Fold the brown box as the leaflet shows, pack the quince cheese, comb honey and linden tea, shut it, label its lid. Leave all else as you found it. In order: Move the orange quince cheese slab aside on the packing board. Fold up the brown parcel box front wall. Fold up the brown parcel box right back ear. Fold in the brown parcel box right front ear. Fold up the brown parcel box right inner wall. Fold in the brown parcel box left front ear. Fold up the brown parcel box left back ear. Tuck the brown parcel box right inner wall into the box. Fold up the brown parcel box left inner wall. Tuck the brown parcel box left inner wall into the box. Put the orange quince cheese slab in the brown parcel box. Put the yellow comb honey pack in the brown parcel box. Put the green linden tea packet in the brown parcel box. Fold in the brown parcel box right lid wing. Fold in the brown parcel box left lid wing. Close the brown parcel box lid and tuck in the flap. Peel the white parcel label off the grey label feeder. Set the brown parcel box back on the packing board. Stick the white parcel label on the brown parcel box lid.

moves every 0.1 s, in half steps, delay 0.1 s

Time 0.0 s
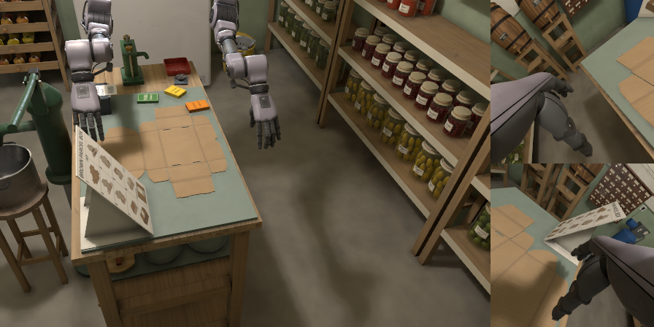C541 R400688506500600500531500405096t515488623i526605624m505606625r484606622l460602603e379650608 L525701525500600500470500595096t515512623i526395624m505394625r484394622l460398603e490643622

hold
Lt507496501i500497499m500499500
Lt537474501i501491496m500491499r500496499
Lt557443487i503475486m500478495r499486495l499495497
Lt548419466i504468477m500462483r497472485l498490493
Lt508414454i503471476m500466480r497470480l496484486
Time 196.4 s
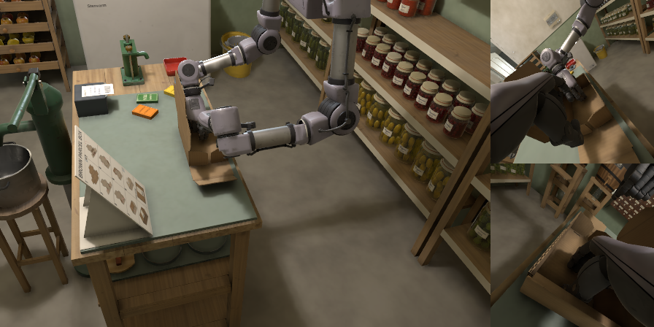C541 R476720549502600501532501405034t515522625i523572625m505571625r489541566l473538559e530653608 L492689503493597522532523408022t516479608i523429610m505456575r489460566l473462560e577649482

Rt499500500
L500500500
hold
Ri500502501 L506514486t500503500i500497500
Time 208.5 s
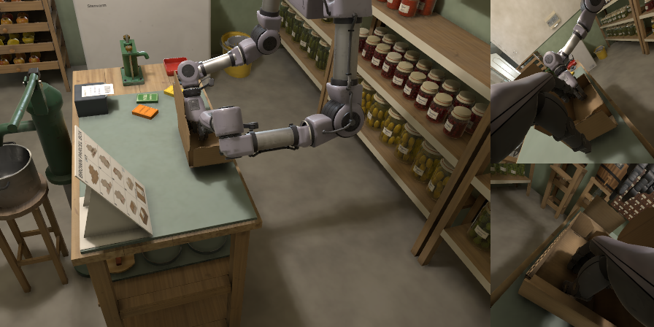C541 R476721548502600502532501405024t515529624i522569625m505568624r489541564l473538558e530653607 L493687500492597522532524408094t515510624i526397625m505405626r489460566l473462559e578648479

Lm500494500
hold
hold
L510510459496504499500t500495501i499505501m500502500
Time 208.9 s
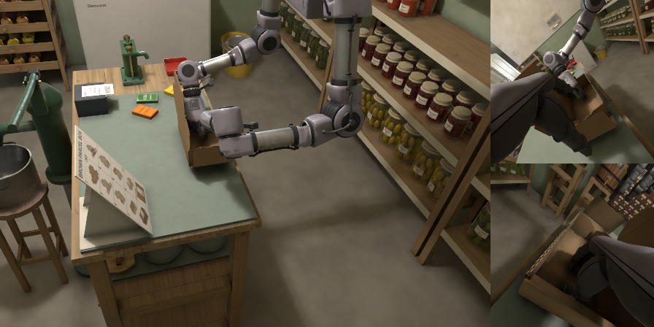C541 R476721548502600502532501405024t515529624i522569625m505568624r489541564l473538558e530653607 L493687500492597522532524408096t515512623i526394624m505393626r489460566l473462559e578648479

L519522422496506499500t500491501i499509501m500505500
L518542421503504500500t500489501i499511501m500508500
L512562449513502504500t500489500i499510500m500510500
R504520510 L504570487523502506500t500490500i499510500m500510500
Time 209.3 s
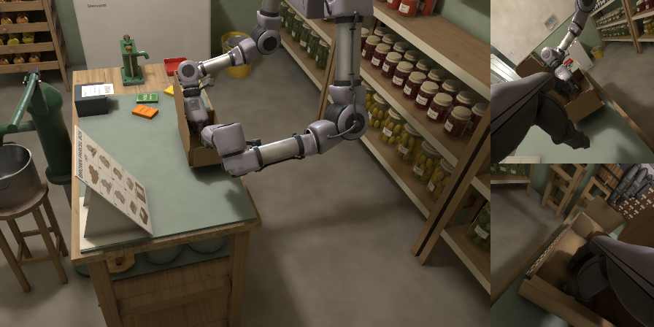C541 R476721548502600502532501405025t515528624i522568625m505568624r489541564l473538558e530653608 L496694487493597524529524407083t515501624i525405625m505400625r489460566l473462559e578645471

L498566513528502509500t500490500i499510500m500511500
L493550532531500509500i499506500m500511500
L490530541532500510500t500494500i500499500m500506500
L488518545532500510500t500499500i500501500m500500499
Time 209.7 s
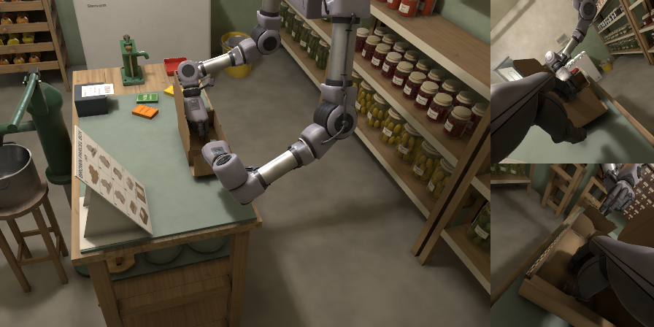C541 R476721548502600502532501405025t515528624i522569625m505568624r489541564l473538558e530653607 L495705490487589544526545415060t515490624i524417625m505413625r489460566l473462559e572647475

L488518545534500509500t500494500i500503500m500502500r500500499l500500499
L490518544534500509500m500503500r500500498l500500498
L490516541531500509500t500493499i500505500m500505500r500500497
L491510539520500506500t501493499i500506500m500505499l500500498
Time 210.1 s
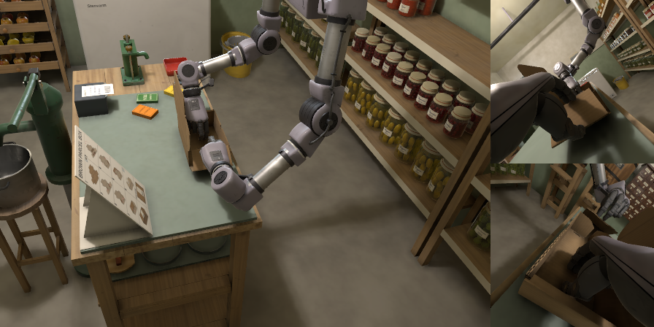C541 R476721548502600502532501405025t515528624i522568625m505568624r489541564l473538558e530653607 L492708500481574564521567429054t515485624i524419625m505414625r489460564l473462558e563650481

L491506542507500501500t501494500
L493498535494500497500t500494500i500506500m500504500r500499499l500499499
L493492532487500496500t500495499i500506499m500504500r500499498l500499499
L493490535482500496500t500498499i500503499r500500499
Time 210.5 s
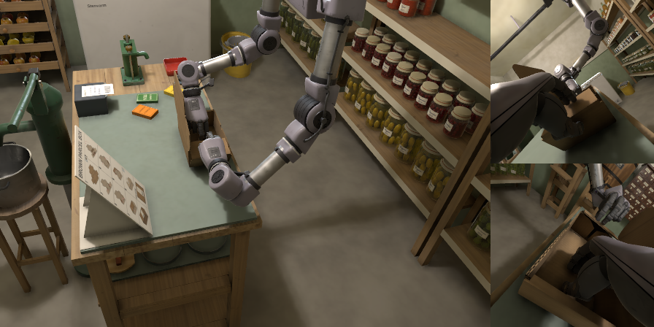C541 R476721548502600502532501405026t515528624i522568625m505568624r489541564l473538558e530653607 L490708507481572567521569431042t515479624i523423625m505420625r489459562l473462556e560651485

L493490535477500494500t500505500i500498500m500499500r500501503l500501502
L493490535476500493500t500509501i501494501m500497501r500501504l500501504
L493490535476500493500t500509501r500500504
L494494525475500494500i500496500
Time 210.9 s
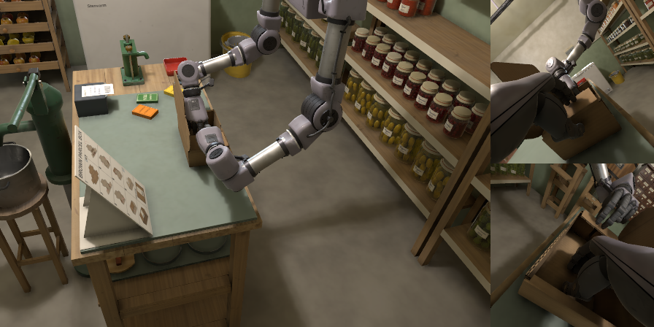C541 R476721548502600502532501405026t515528624i522568625m505568624r489541564l473538558e530653607 L488706514484583554524556421049t515485624i523421626m505419625r489460565l473462559e566652490

L497500514473498493500t500503500i500499500
L500504508475498491500t500501500
L500504508476500493500t500499500
L498504510475502494500t500499500
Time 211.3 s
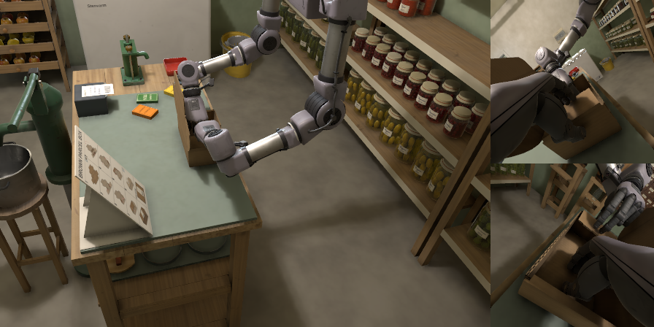C541 R476721548502600502532501405026t515528624i522568625m505568624r489541564l473538558e530653607 L487706516489592537527538412055t515489624i524419626m505419625r489460566l473462560e569653494

L498504510473502493500t500498500i500502500m500502500
L500508508472500491500t500496500
L501510507469500491500t501486498i499507499m500507498r500500498l500500498
L501512507468500490500t501476495i499511498m500511497r500500497
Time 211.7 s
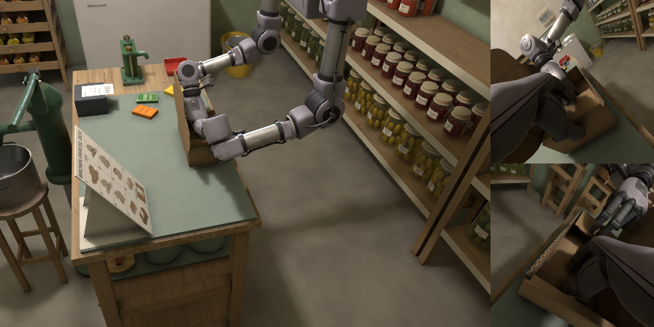C541 R476721548502600502532501405026t515528624i522568625m505568624r489541564l473538558e530653607 L487708517495598517528518406051t515486624i523421626m505420625r489460566l473462560e569653498

L501512507469500488500t502472494i499513498m500513497r500500497l500500497
L501516504479500493500t503468491i499512498m500512497r500500497
L501518501496500499500t503472492i500507499m500507499r500500497l500500498
L501518501514500503500t503473491i500504499r500500497l500500498
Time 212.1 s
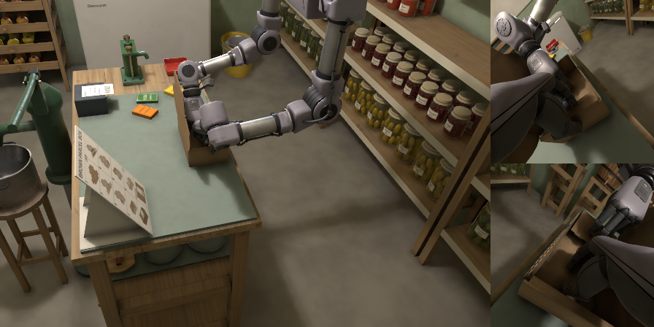C541 R476721548502600502532501405026t515527624i522567625m505568624r489541564l473538558e530653607 L487710515501600498529498404026t515475623i522434624m505434622r489460562l473462556e568653503

L501518504527500507500t503469489i499512497m500511497r500500497l500500498
L501516504532500510500m500511497r500499497l500500498
L501516501534500509500t503476492r500499497l500499498
L503516500534500509500t502486496i500505499m500504499l500499498
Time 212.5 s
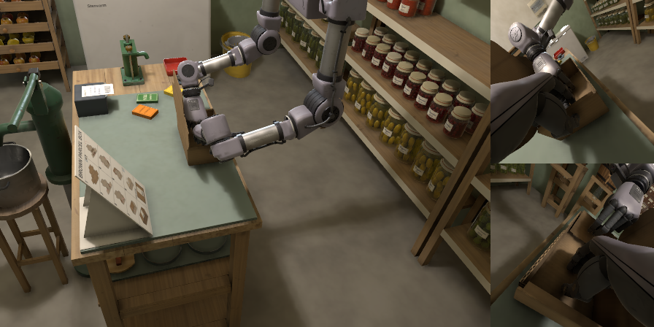C541 R476721548502600503532502405028t515524624i522566625m505568624r489541564l473538558e530653607 L487711514495599515528516405011t515464620i522438623m505438622r488459558l473462554e568653498

L504520499531500509500t501495500i500502500m500501500r500499498l500499498
L504526501520498506500t500501502i500501500m500500501l500499498
L504528504t500504502i500499500m500499501r500499499
L504528504t500504502i500498500m500498501l500499499
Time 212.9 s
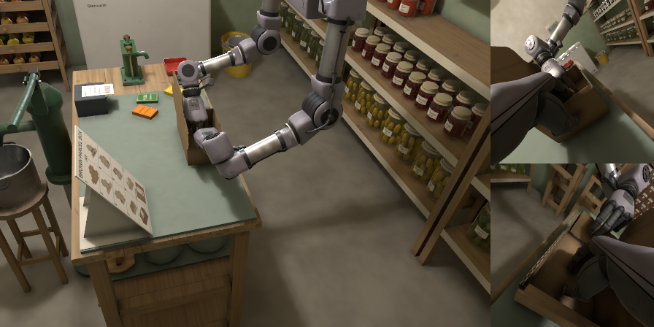C541 R476721549502600503532502405028t516524624i522566625m505568624r489541564l473538558e530653607 L487713514490594532527533410015t515465622i522435625m505435624r488458556l472461551e567653494

L507532501t500505501i500498500r500500501l500499500
L508538503t500502501i500501500m500501500r500501503l500500502
L510544502t500501501r500502504l500501503
L511544500t500501501i500501501r500502506l500501503
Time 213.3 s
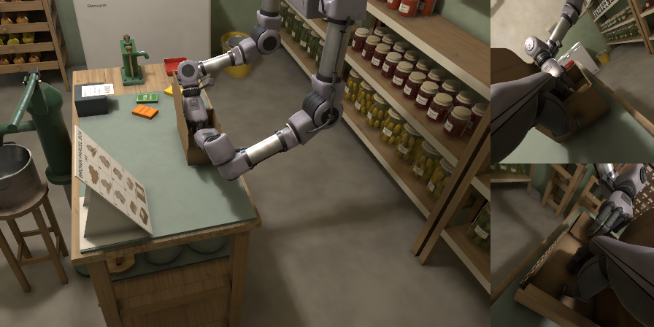C541 R476721549502600503532502405028t516524624i522566625m505568624r489541564l473538558e530653607 L486714514486594532526534410021t515470623i522433625m505434624r488457555l472460552e567653494

L511544500500500489500t500502501m500500501l500501503
Lt500501500r500502506
Lt500503501i500498500m500498501r500502506l500501504
Lt500504500i500497500m500497500r500502507l500501504
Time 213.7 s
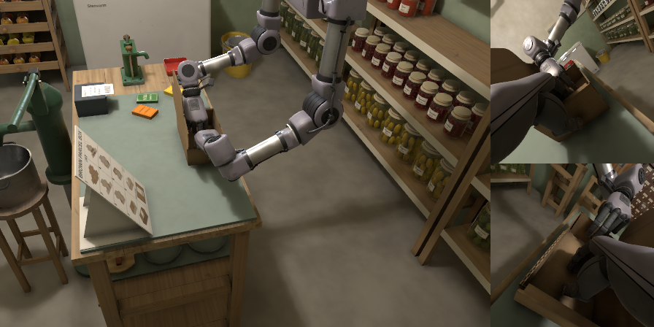C541 R476721549502600503532502405028t516524624i522566625m505568624r489541564l473538558e530653607 L486715514486594531525534409022t515471624i522434626m505434625r488457558l473462556e567653494

Lr500502507
L510536504t500497500i500503500m500503500r500502508
L507526504490500484500t500495500i499506500m500505500r500502506
L507514504482500481500t500495500m500505500r500501504
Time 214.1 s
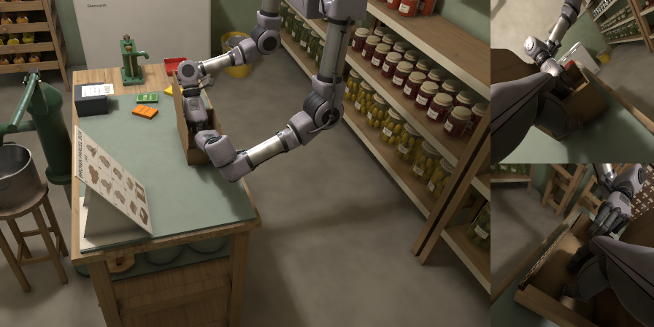C541 R476721548502600503532502405028t516524624i522566625m505568624r489541564l473538558e530653607 L487715513486594531526534410024t515473624i522433626m505433625r489459563l473462559e568653494

L506504506479500481500t500495500i499506500m500505500
L504496504479500484500i500501499m500501499
L504496501486500489500t500496500i500501499m500500499
Lt500496500
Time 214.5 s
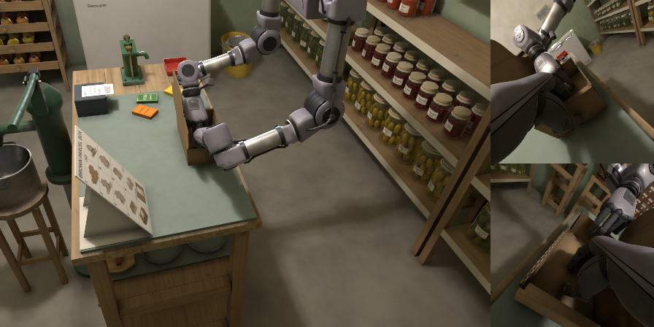C541 R476721549502600503532502405028t516525624i522567625m505569624r489541564l473538558e530654607 L487714513493598517529518406016t515467624i522436626m505436625r489460565l473462559e569653496

Lt500496500
Lt500496500
R507522507 Lt500496500
Lt500500499
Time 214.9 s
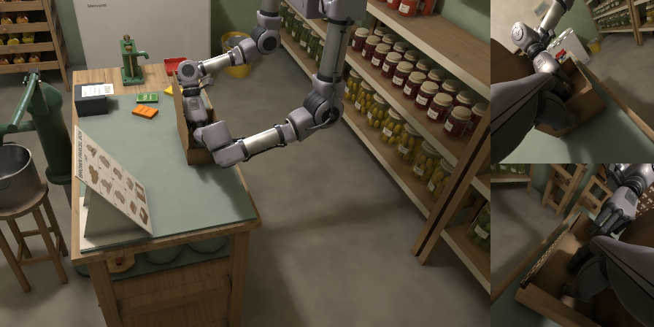C541 R476721549502600503532502405028t516525624i522567625m505569624r489541564l473538558e530653607 L487714513495599516529517406013t515463625i522435626m505435625r489460566l473462559e568653496

Lt501487495i499508498m500507497r500500499l500500499
Lt503475488i499515495m500513494r500500497l500500497
Lt504467483i499518493m500517493
Lm500512495r500500497l500500498
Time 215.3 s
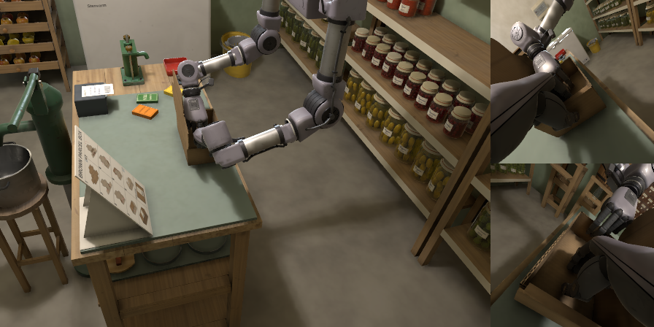C541 R476721549502600503532502405028t516525624i522567625m505569624r489541564l473538558e530653607 L487714513495599516529516406004t515459623i522440624m505440623r489459564l473462557e568653496

Lr500500497l500500498
Lt505470484l500500498
Lr500500497l500500498
Lt506468482i499515494m500513494l500499498
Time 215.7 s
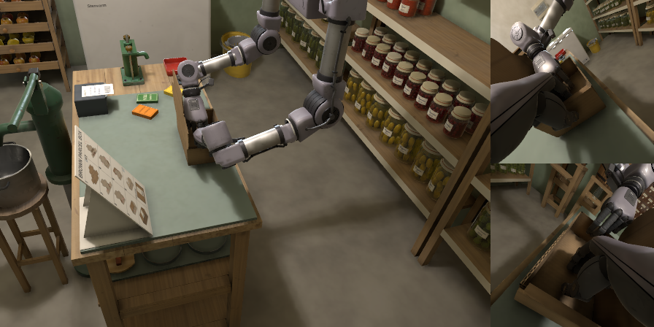C541 R476721549502600503532502405028t516525624i522567625m505569624r489541564l473538558e530653607 L487714513495599516529516406003t515458623i522440624m505440624r489459561l473462555e568653496

Lt506466480i499516493m500514493r500499497l500499498
Ll500499498
Li499517493r500499498l500499498
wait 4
L503500500514500503500
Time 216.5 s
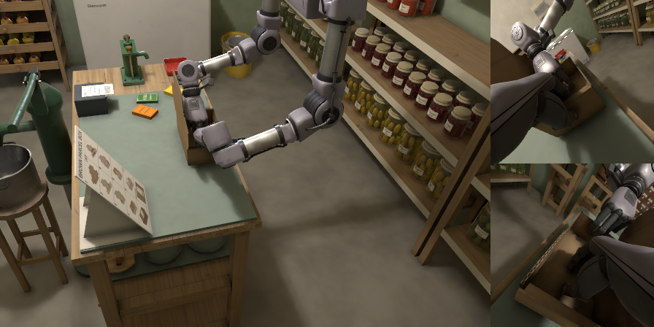C541 R476721549502600503532502405028t516525624i522567625m505569624r489541564l473538558e530653607 L487714513495599516529516406003t515458623i522440624m505440623r488458557l472461551e568653496

L503500497527500507500
L503500497534500509500
L504500496535500510500
L503500497535500510500
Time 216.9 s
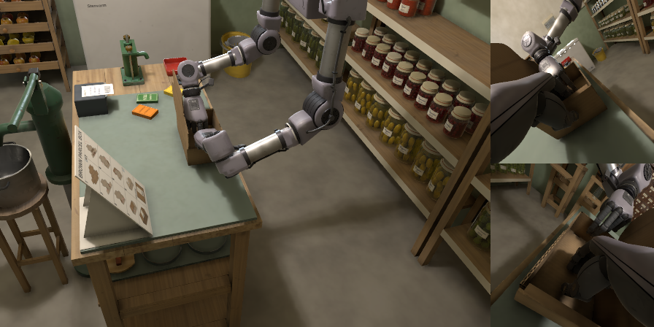C541 R476721549502600503532502405028t516524624i522566625m505568624r489541564l473538558e530653607 L487714513491595530527531409003t514458623i522440624m505440624r488458557l472461551e567653493

L503498497531500509500
L501496501508500503500
L500496506484500496500
L499496507473500493500
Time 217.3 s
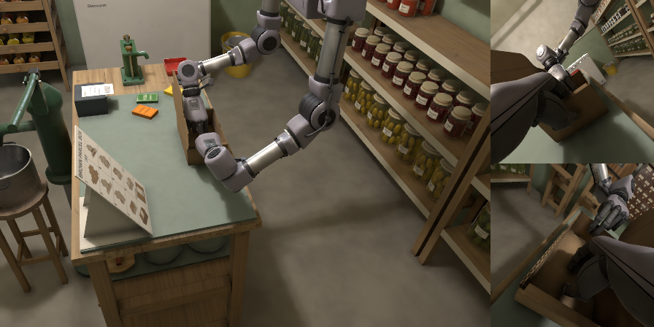C541 R476721549502600503532502405028t516524624i522566625m505568624r489541564l473538558e530653607 L488714513487588545526547415004t514457622i522438625m505439625r488458556l472461551e565652491

L500496508469500491500t507468481i498519492m500516491r500499499l500499500
L500498508469500491500
L499498507469500491500
L501500504480500494500
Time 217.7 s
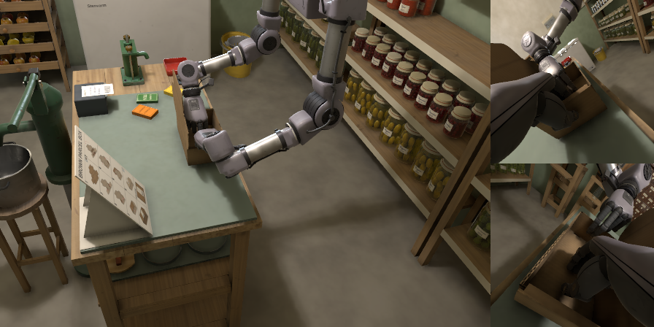C541 R476721549502600503532502405028t516524624i522566625m505568624r489541564l473538558e530653607 L487714513493597524528525407003t515458622i522440625m505439624r488457555l472460551e568653494

hold
hold
L503500500514500503500
L503500497528500506500
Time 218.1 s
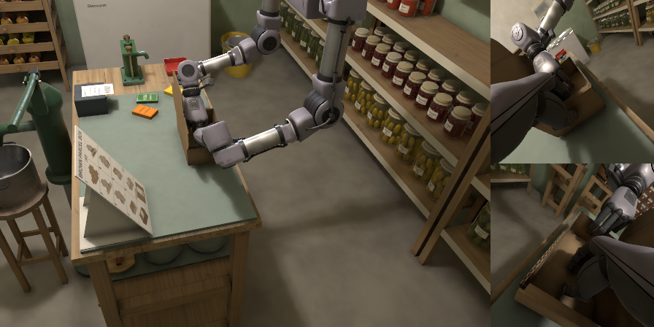C541 R476721549502600503532502405028t516525624i522566625m505568624r489541564l473538558e530653607 L487714513495599516529517406003t515458623i522440624m505440624r488457555l472460551e568653496

L503500494534500509500
L504500496534500509500
L503500497535500510500
L503500497531500509500
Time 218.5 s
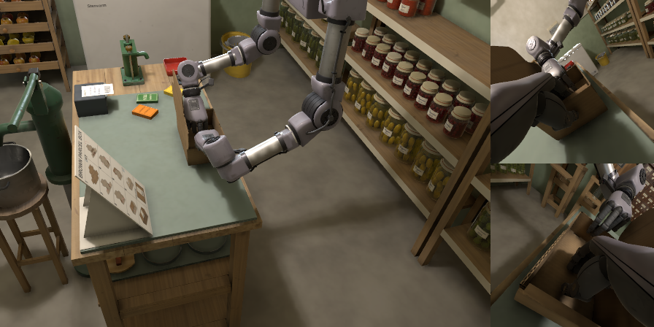C541 R476721549502600503532502405028t516525624i522566625m505568624r489541564l473538558e530653607 L487714513490593536527538411003t515458623i522440625m505439624r488457556l472460551e566652492

L501498501508500503500
L501496504484500496500
L501496507472500491500
L500496508469500491500
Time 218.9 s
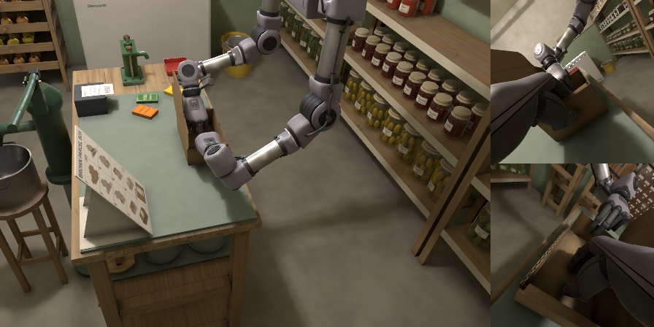C541 R476721549502600503532502405028t516524624i522566625m505568624r489541564l473538558e530653607 L487714513488591541526543413003t515457622i522439625m505439625r488457556l472460551e565652491

L500498508469500491500
L500500506469500491500
L501500504480500494500
hold
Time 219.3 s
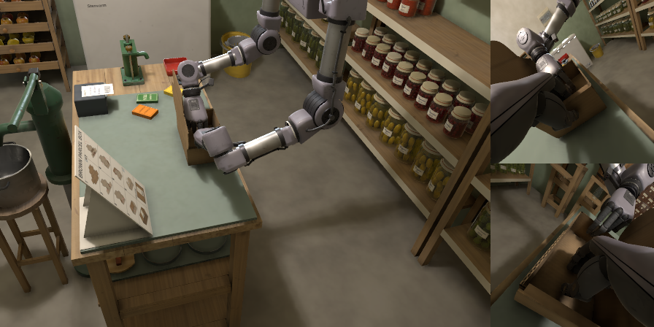C541 R476721549502600503532502405028t516524624i522566625m505568624r489541564l473538558e530653607 L487714513494598519528520406003t515457622i522440624m505440624r488457555l472460551e568653495

hold
L503502500514500503500
L503502497527500507500
L504500496534500509500
